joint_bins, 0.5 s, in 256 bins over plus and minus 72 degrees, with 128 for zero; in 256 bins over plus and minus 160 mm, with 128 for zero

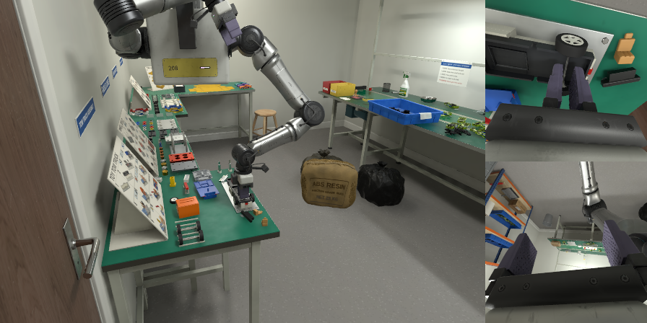R joints 103 -10 -64 122 89 -92 32, 207 166 646, 16 43 -89, -95 -16 -25, 94. L joints 12 44 -71 111 27 -74 -9, 238 195 54, -2 -1 -100, 97 24 -2, 13. Torso joints 566. Base. Camera 1332 155 674, -92 3 -40, 4 100 -1

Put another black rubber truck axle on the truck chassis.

128 128 128 128 128 128 128 255 142 107 130 119 135 110 127 52 128 128 128 128
